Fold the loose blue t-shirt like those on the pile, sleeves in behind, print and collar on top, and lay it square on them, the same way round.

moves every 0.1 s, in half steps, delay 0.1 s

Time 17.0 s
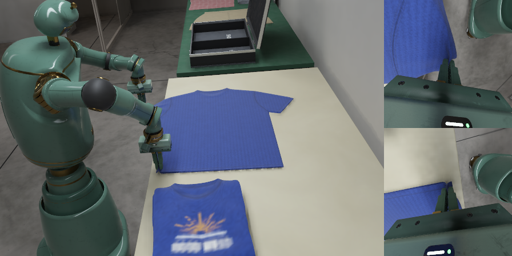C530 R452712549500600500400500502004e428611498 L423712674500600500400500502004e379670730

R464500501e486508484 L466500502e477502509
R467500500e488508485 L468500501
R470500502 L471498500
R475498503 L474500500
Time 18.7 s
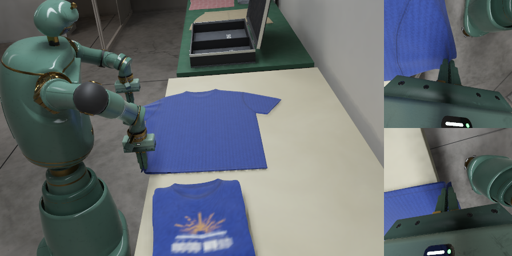C530 R439711549500600500400500502004e423611494 L410710675500600500400500502004e373667735

R502490501 L506462499
R503488499 L508460498
R503488499 L512456500
R504486500 L514454500
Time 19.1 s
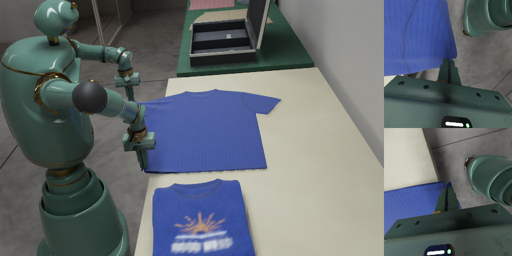C530 R439709549500600499400500502004e423610494 L411703675500600500400500502003e377661736

R506484499 L520452499
R507484500 L524452499
R508486498 L529450500e528472494
R510486499 L534450498
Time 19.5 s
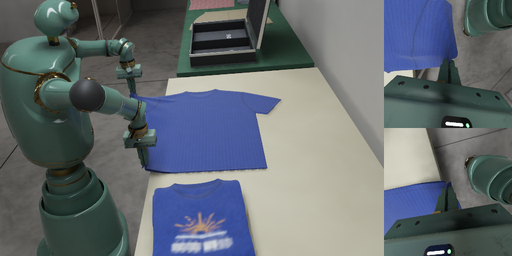C530 R440706549500600500400500503004e422608494 L415693674500600500400500502003e383654736

R512486500 L537452498
R514486500 L543454499
R514486500e497502498 L549456498
R517488499e496502495 L553460499e532462487
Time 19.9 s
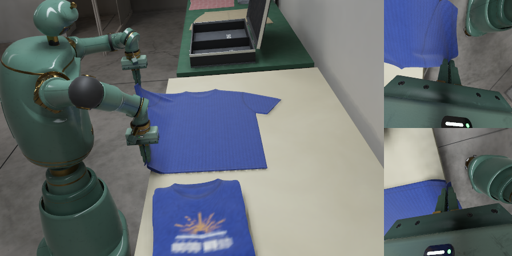C530 R443703549500600499400500502004e421606494 L423682674500600501400500502003e390647734

R518490497e500498500 L556464498e530464486
R517490499502500501500e504494505 L559468497499500502500e532470480
R519492500501500503500 L560474498498500503500e531470477
R520494499500500504500 L564480501501500503500
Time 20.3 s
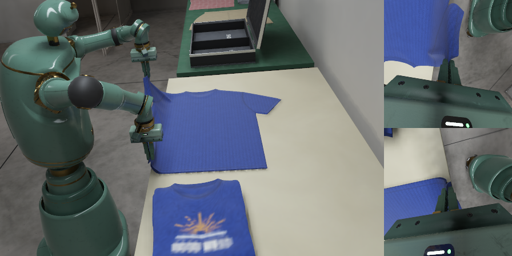C530 R447701549500600500400500502004e421606494 L435674674499600500400499502003e397639730

R522494500500500504500 L567484500501500503500
R519496500501500503500 L565490499
R519498500501500503500 L563494498501500503500e533484467
R518500497501500506500 L560500498500500504500e533486464
